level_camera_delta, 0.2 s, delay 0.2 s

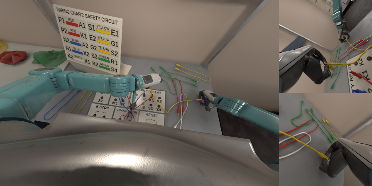R 411 593 235, -3 100 1, 7 -1 100, 1, tips 18 35 105, 19 58 107, 7 43 70. L 77 417 261, 24 88 41, -89 37 -26, 0, tips 17 -36 107, 19 -53 109, 7 -45 63. Base. Camera 1424, 0 90 44, 100 0 0

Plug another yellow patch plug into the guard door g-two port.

R468462513511515524499t500508497i501492497m500500496 L484509481490505507501t501495497i501506496m500500500 B500500500
